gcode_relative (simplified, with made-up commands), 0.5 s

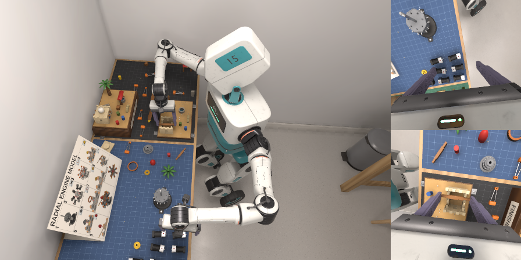R 353 -170 89, -5 15 -99, 91 -41 -11, 91. L 480 421 168, 0 0 -100, -88 47 0, 128. Base. Camera 538 615 1314, -23 -48 -85, -93 37 4

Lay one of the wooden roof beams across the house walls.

T1 G91 G1 X-0.4 Y-2.8 Z-7.8 A0.0 B0.0 C0.6 S80.8
